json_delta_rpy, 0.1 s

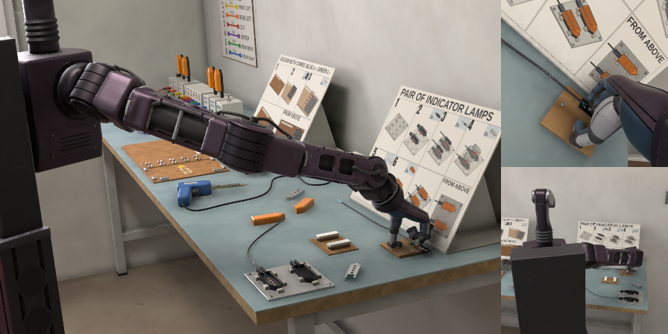R 518 -539 5, 0 0 -100, 92 -39 0, 23, tips 14 17 90, 13 67 92, 5 37 62, -8 34 55, -18 33 50. Base. Camera -716 -1482 615, 63 73 -26, 74 -67 -7

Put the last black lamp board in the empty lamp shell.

{"arm": {"grip": 0.24, "middle": {"middle_x": 0.0, "middle_y": 0.7, "middle_z": -1.4}, "ring": {"ring_x": 0.1, "ring_y": -0.1, "ring_z": -1.2}}}
